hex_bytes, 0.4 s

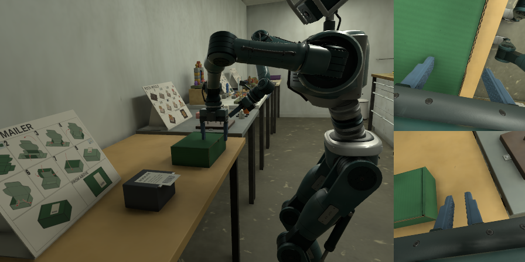R 158 244 1305, -72 63 29, 38 0 93, 20. L 57 301 1105, -1 100 -1, 93 1 -37, 86. Base. Camera 393, -1 24 97, 100 6 0

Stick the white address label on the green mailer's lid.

800800800800800800D0E40475863ED0086C886961800800800
